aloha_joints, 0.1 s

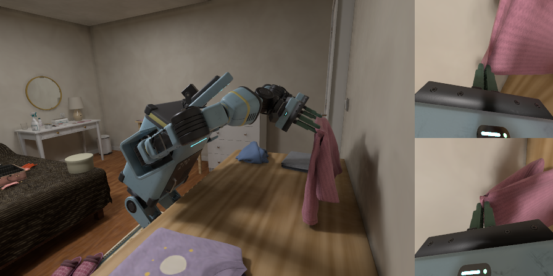R joints 150 27 -94 91 -122 72 -20, 690 -114 1166, 89 0 -46, -46 0 -89, 5. L joints 146 26 -89 88 55 -74 -23, 697 113 1169, 88 0 -47, -47 0 -88, 3. Torso joints 332. Base. Camera 691 -963 1333, -42 87 -24, 90 43 -4
[2.554, 0.451, -1.555, 1.542, 0.966, -1.300, -0.395, 0.03, 2.618, 0.472, -1.645, 1.587, -2.135, 1.252, -0.346, 0.04, 0.332, 0.000, 0.000, 0.000]

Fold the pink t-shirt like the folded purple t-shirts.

[2.554, 0.452, -1.555, 1.542, 0.965, -1.301, -0.393, 0.01, 2.618, 0.473, -1.645, 1.588, -2.135, 1.253, -0.347, 0.00, 0.332, 0.000, 0.000, 0.000]
